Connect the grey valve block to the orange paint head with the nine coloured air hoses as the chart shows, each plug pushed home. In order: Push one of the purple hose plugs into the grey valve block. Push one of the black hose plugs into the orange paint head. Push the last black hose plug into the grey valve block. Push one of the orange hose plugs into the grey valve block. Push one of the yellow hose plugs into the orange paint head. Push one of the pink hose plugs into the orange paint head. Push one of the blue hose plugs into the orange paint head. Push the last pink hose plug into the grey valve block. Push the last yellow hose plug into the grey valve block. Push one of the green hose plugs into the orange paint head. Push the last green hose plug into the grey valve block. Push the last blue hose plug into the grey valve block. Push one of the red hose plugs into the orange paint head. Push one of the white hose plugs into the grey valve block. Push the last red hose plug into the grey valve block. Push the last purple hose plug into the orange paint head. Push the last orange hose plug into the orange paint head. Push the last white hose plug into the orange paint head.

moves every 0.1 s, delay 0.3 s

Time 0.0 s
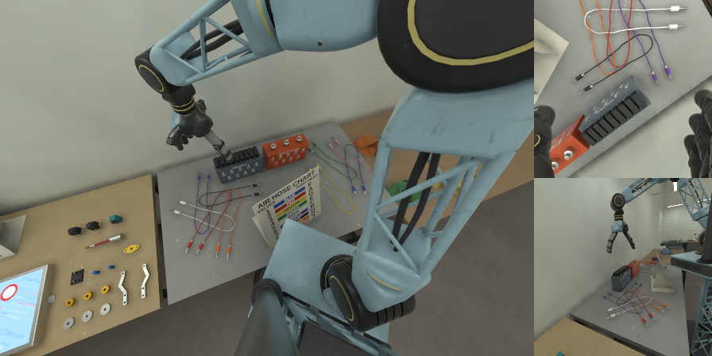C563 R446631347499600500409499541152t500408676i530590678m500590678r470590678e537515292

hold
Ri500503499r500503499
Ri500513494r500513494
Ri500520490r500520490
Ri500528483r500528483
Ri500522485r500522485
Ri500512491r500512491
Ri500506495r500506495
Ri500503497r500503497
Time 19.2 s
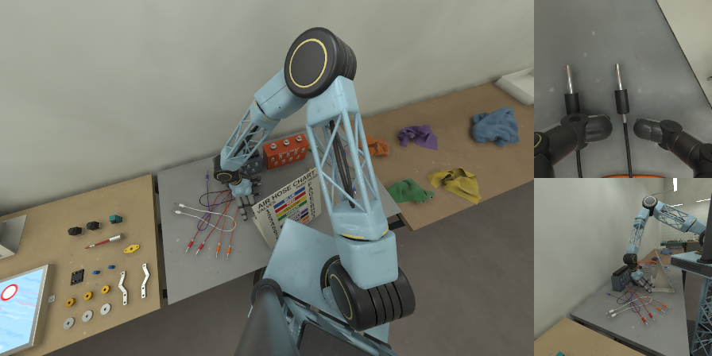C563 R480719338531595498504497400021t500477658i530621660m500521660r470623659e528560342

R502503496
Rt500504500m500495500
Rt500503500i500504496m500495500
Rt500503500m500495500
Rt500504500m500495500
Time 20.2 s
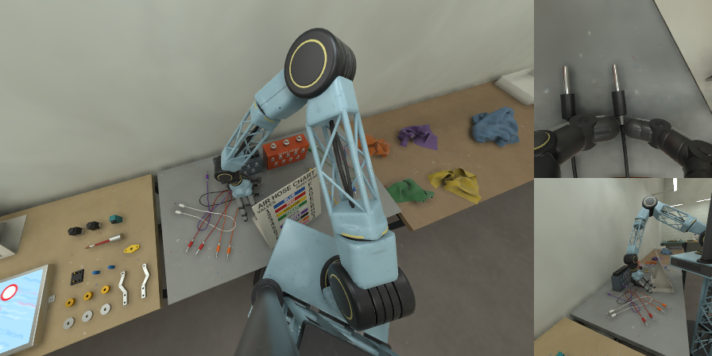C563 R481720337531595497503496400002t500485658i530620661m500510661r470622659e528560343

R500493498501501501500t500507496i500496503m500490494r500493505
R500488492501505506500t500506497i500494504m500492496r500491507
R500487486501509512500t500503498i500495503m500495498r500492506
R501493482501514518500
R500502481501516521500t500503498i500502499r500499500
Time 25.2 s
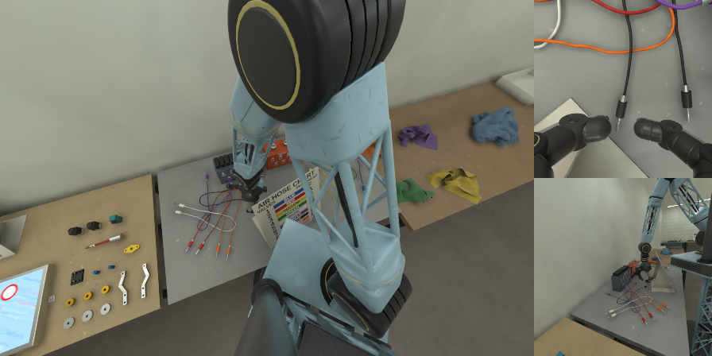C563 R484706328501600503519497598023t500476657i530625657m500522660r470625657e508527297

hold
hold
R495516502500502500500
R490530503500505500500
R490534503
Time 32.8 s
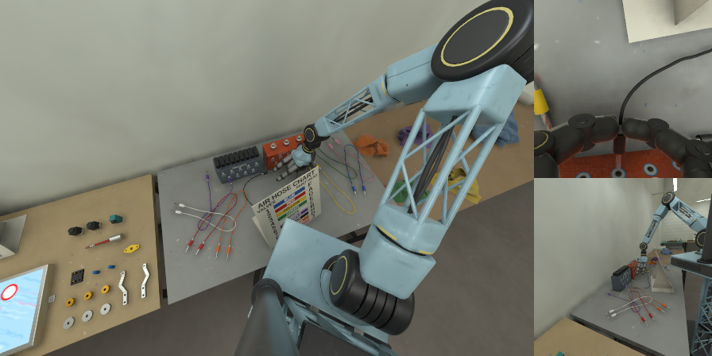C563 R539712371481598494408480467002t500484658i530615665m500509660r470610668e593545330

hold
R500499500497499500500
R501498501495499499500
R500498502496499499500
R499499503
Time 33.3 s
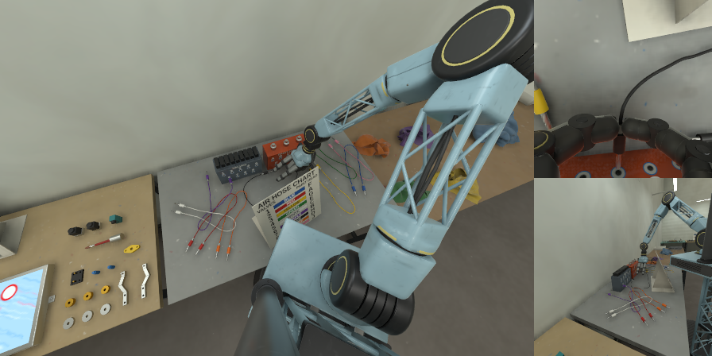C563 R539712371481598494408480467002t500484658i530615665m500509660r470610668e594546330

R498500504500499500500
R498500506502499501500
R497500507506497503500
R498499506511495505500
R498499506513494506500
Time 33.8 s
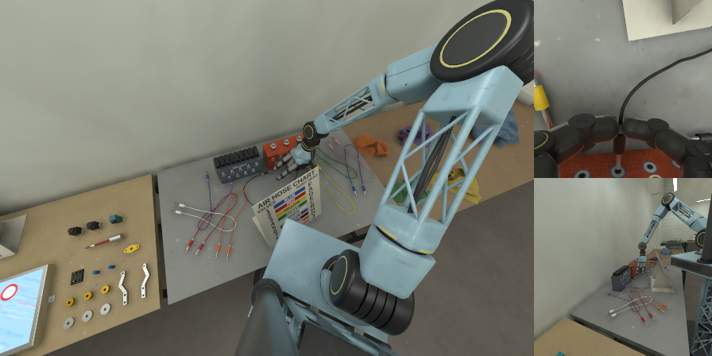C563 R538711372482598489408479466002t500484658i530615665m500509660r470610668e594547331

R497500507513494506500
R496500510510495505500t500504498i500501499
R495499513507496503500m500494497r500499501
R494499515504498502500t500506497i500499500m500493496r500497502
R494500515i500499500m500491495r500495503
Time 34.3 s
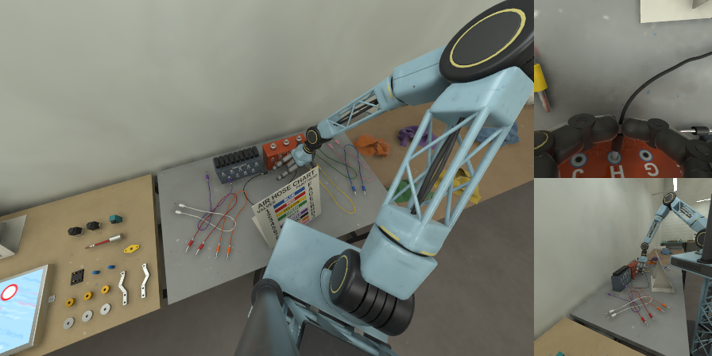C563 R537712376474596505413479455002t500483659i530615665m500509660r470610668e598546329

R495499512i500499500m500489494r500494503
R496499511t500507496i500501499m500488493r500494503
R496499510i500502499m500487493r500493504
R498499505t500508496i500502498r500493504
R500499499
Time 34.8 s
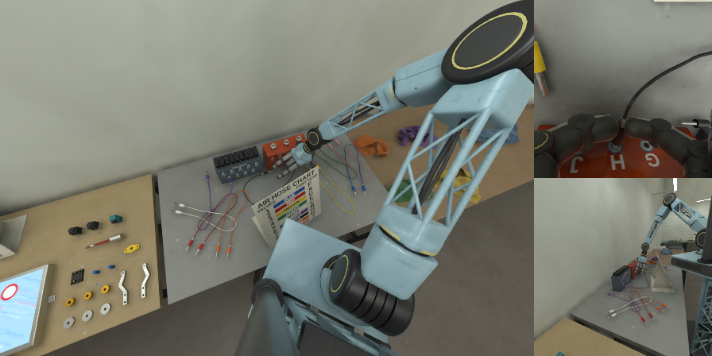C563 R536712380472596508415479452005t500483659i530607671m500511661r470605671e598548330

R501499495i500501499r500496502
R502499494
hold
hold
hold
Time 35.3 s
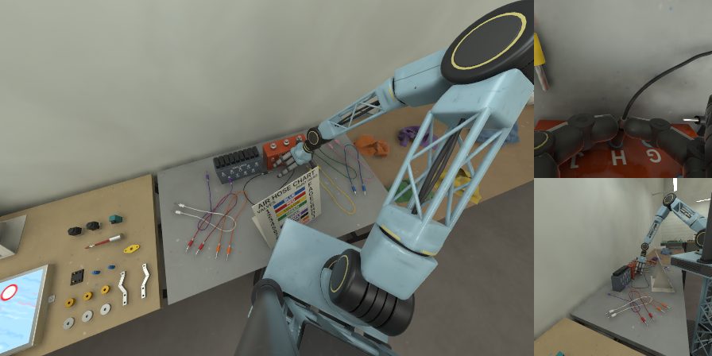C563 R536712380472595509415479452005t500482659i530603673m500511662r470597675e599547329

R499499502
R498499505
R497499507
R496499510
hold
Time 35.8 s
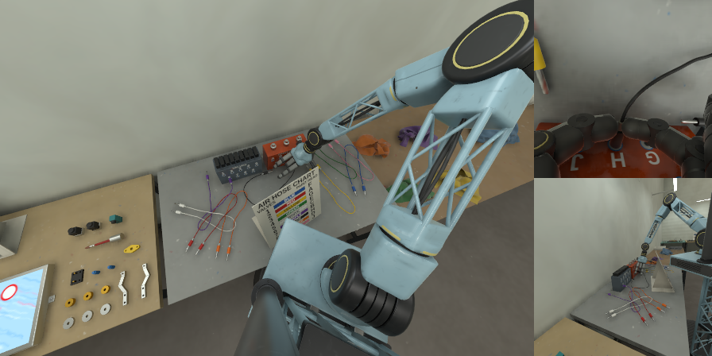C563 R536712379472596508415479452003t500483660i530603673m500509661r470596676e599547329

R497499509
hold
R497499508
R498499504
R500499500
R500499499
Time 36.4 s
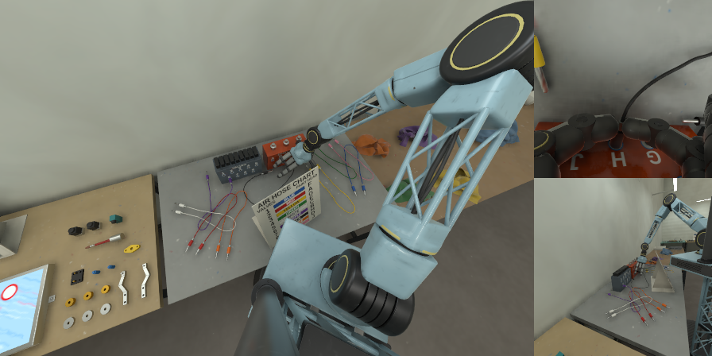C563 R535712380472596508415479452003t500483660i530603673m500509660r470596676e598548330

hold
hold
Rt500507495i500503498m500491495r500501499
Rt500502497i500513491m500500498r500513493
Rt500496498i500520485m500509500r500524485
Rt500493499i500518487m500513500
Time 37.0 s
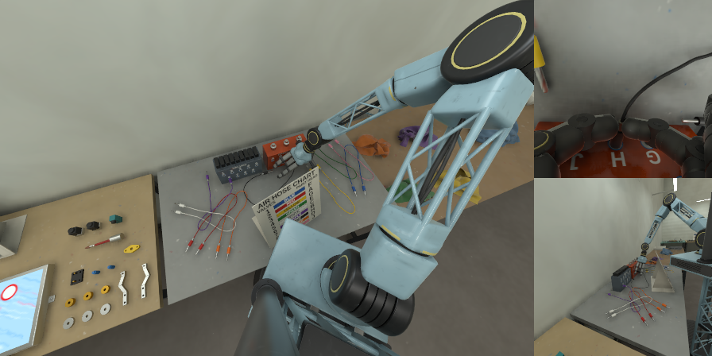C563 R536712380472596509415479452003t500483660i530603673m500509660r470596676e599547329

Rt500493499m500512501r500516489
Ri500505496r500509493
Rt500498499i500505496m500502500
Rr500502498
hold
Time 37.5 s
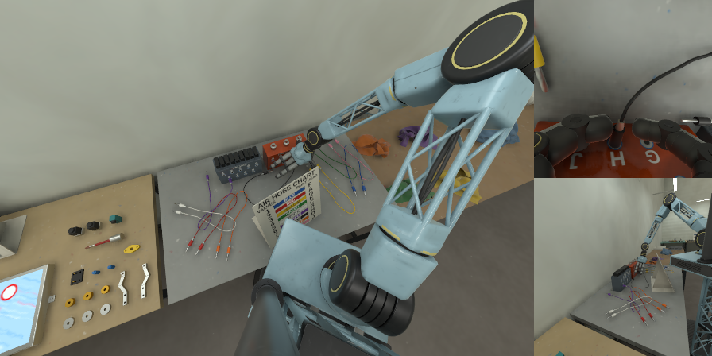C563 R536712380472595509415479452022t500476658i530621660m500521660r470623659e599547329

Rt500501501i500502498
R502491496497501498500
R504475489491504495500
R503458485486506492500i500503497
R498446485483507489500
R484448485484505489500
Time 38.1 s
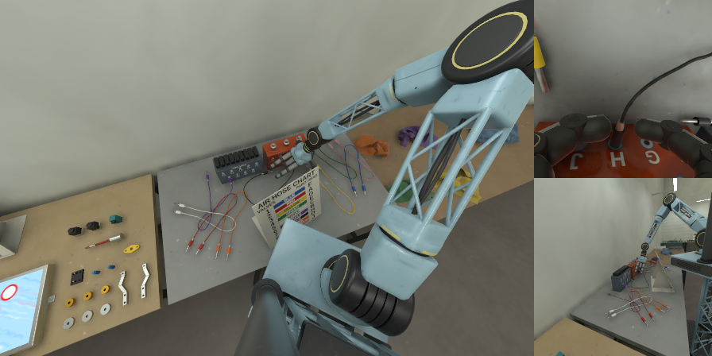C563 R536709378473596506414479453022t500476658i530622659m500522660r470624657e598544327

R465458484489502491500
R450474481495499494500
R443487480501497496500
R440496479504496498500
R440501479506496500500
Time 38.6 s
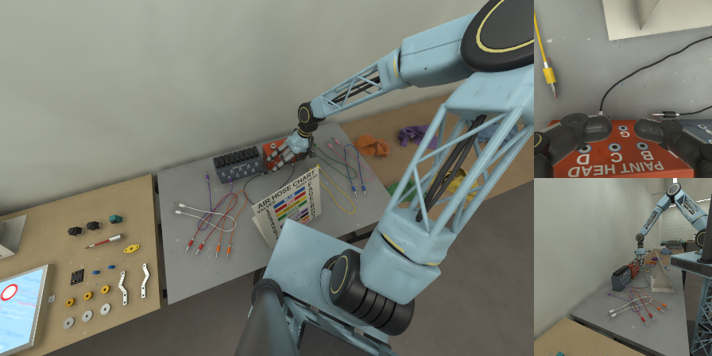C563 R528686370488598486408484464022t500476658i530622659m500522660r470625657e583532319

R441506479507497500500e460496501
R442512481508499500500e467505509
R442518483508501501500e472514518
R444524485507502501500e471521524
R447528486507502501500e468525526
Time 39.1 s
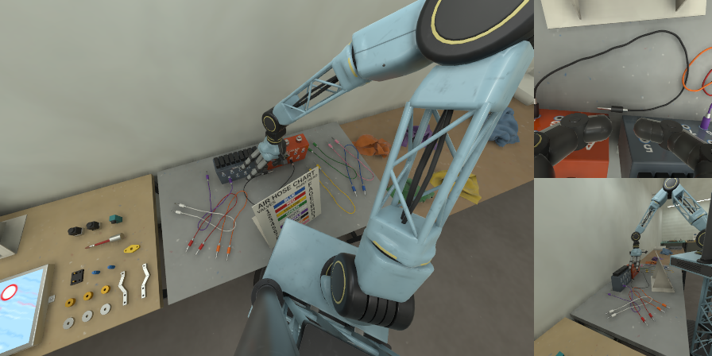C563 R498686360492600495410491458022t500477658i530622659m500522660r470625657e562530320

R451531487507502501500e466528526
R460530490506502501500e466526522
R471527494504502501500e466520513
R483520497e474511505
R493510499502501501500e487504501
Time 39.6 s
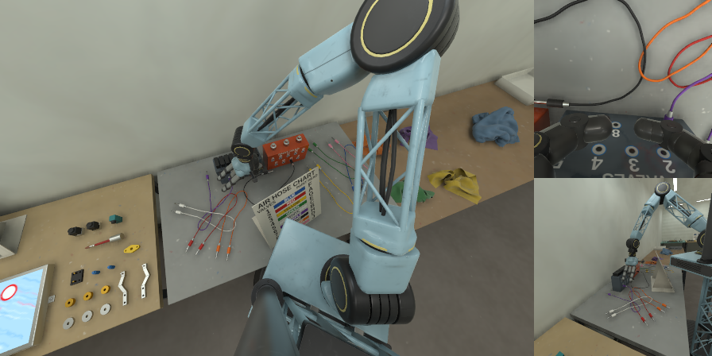C563 R471700353492599506408495461022t500477658i530622659m500522660r470625657e546542333

Re497500500
hold
hold
R507508495500495500500
R513515491500490499500
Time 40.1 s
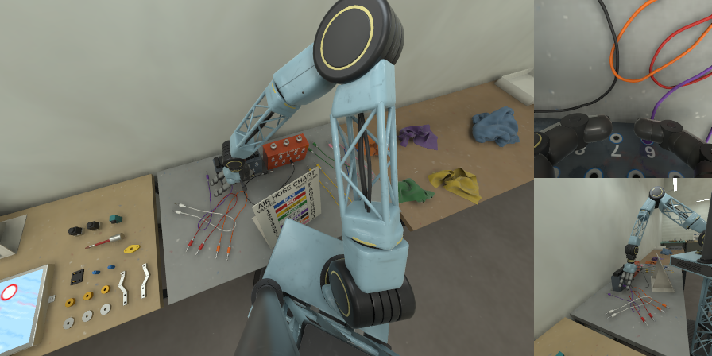C563 R464707352492599510407496463022t500477658i530622659m500522660r470625657e539546334

R514519491500491499500
R509516495500494500500
R504510497
hold
hold
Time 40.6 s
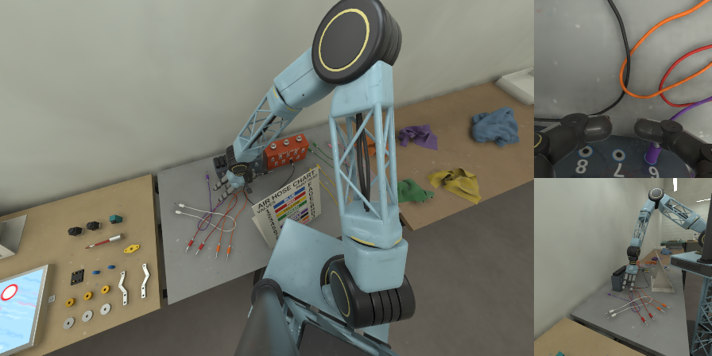C563 R468713349491599509412497453022t500477658i530622659m500522660r470625657e538548336

hold
R499508500
R499516500500500499500
R499517500
R500512500
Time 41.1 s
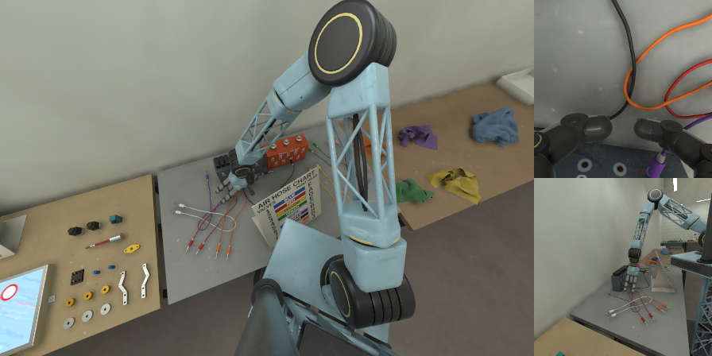C563 R469715348491599509412496452022t500477658i530622659m500522660r470625657e537549337

hold
Ri500504496
R501502500i500505495
Rt500499501i500506494
hold
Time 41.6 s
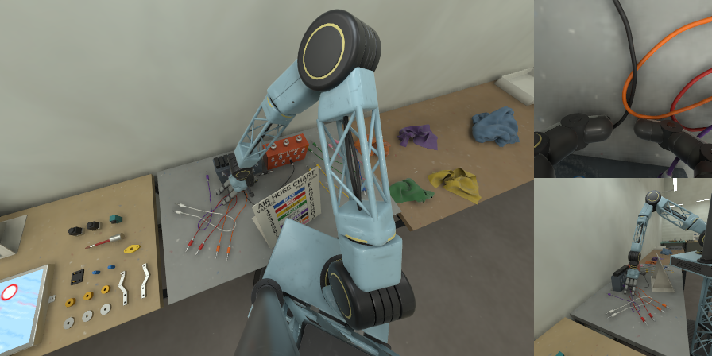C563 R468720348492599509412497452021t500477657i530622659m500522660r470625657e534552339

Rt500501501i500502498m500498501
R501501500t500504501m500495501
R500500500
Rm500495500
Rt500503500m500495500
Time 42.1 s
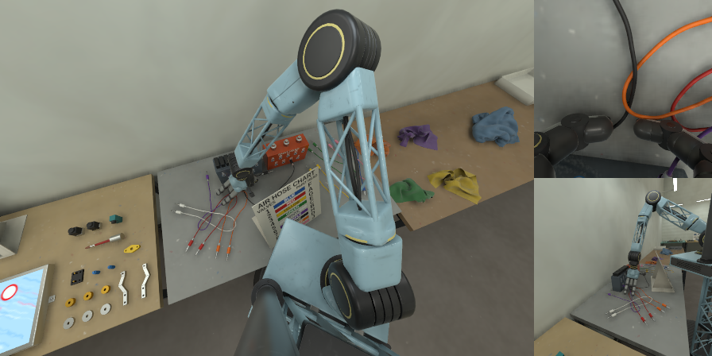C563 R469720348492599509412497452018t500478657i530623659m500520660r470625657e534552338

R501500500t500503500m500495500
Rt500503500m500495500
Rt500504500m500495500
Rt500504500m500495500
Rt500504500m500495500
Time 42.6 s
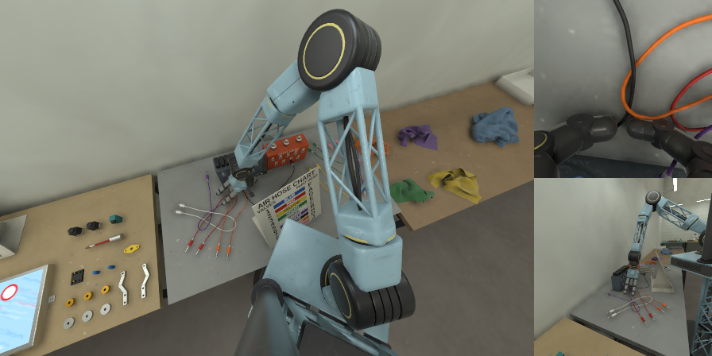C563 R469720348492599509412497452006t500483658i530622659m500512660r470625657e534552338

Rt500504500m500495500
Rt500504500m500495500
Rt500504500m500495500
Rt500505499
R500500500t500502498i500502498m500495497r500499501
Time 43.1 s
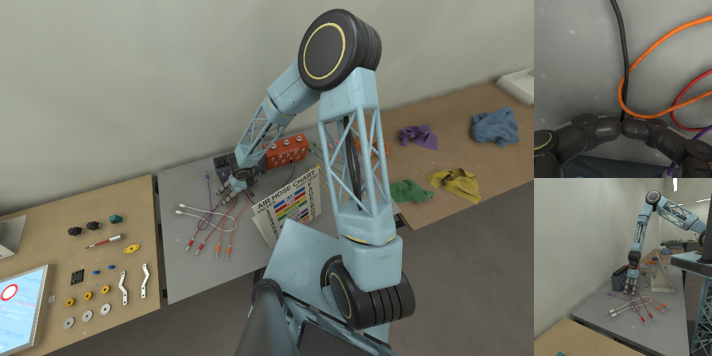C563 R469720348492599509412497452000t500487658i530622659m500507661r470625657e534552338

R500499500t500505497i500499501m500491495r500494505
R500498500t500507495i500495504m500488492r500493506
R500496500i500492506r500492506
R501493497499501500500t500506496i500491507m500489493r500492506
R501487488497504500500t500505497i500492506m500492495r500492506
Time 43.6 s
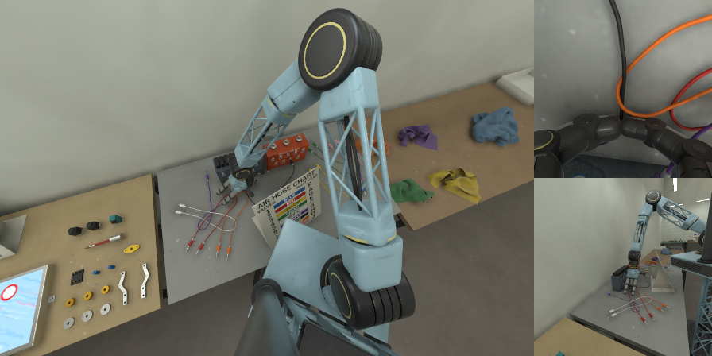C563 R469719348492599509412497452000t500488659i530620661m500506661r470620661e534551338

R500483477494508499500t500504497i500492505m500493496r500492505
R499484465490511498500i500497502r500492505
R498489458488513497500t500505497i500497501m500492495r500492505
R497494456487515497500i500495503m500491495r500492505
R496498455487515498500t500506496m500490494r500492505e504509508
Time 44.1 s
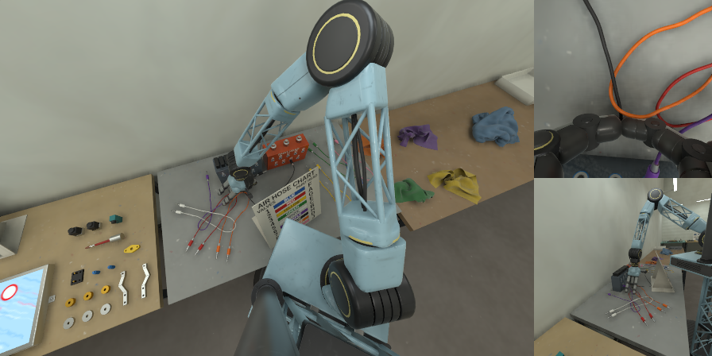C563 R469713340494600502408495461000t500487659i530608670m500506661r470608669e538548336

R495501455487515498500t500507496i500493504m500489493r500493503e503512510
R496505456488514499500m500488493e500514510
R494508457489514500500r500497501e496515510
R495511461490512500500i500497501r500498501
R496513470492509500500
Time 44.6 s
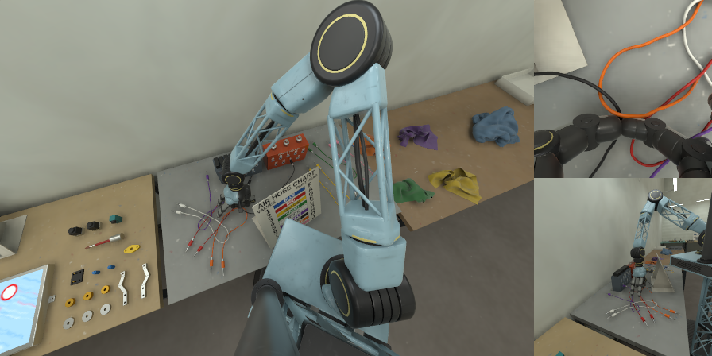C563 R466712317495598483401493487000t500487659i530601674m500506661r470597675e538551339

R497511481495505500500i500497501m500490493r500498501
R499506491t500505497i500496501m500492495
R501502497499501500500t500504497i500499500m500493496r500501500
Rt500505497i500501499m500492495
R500502499i500501500m500491495r500499501
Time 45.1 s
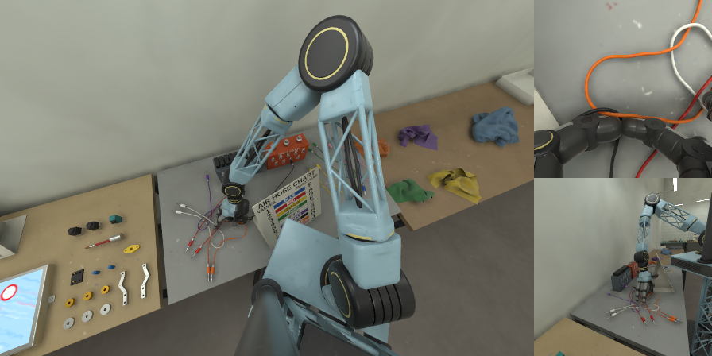C563 R464717304491596473400492503000t500487659i530596676m500506661r470597675e534556341

Rt500506496m500490494r500498501
R499501499500499499500t500507496i500499501m500490493r500497501
Rm500489493
hold
Rt500503497i500507496m500495495r500505497
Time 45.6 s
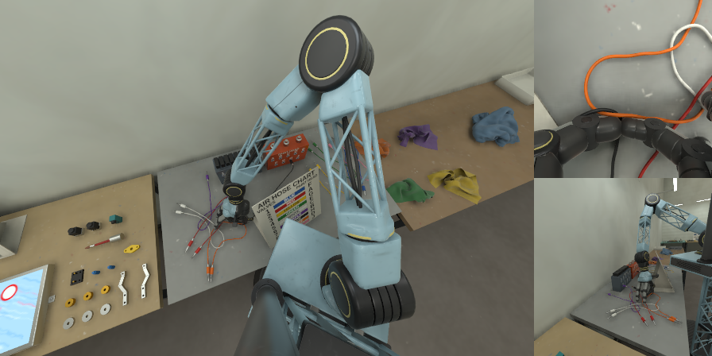C563 R464717303490596473400491503000t500487659i530596676m500506661r470597675e535556341

Rt500495499i500517491m500507497r500518489
Rt500490500i500522486m500515499r500524485
Rt500489500m500516500r500518488
Rt500491500i500514489m500511501r500511492
Rt500496500r500506495
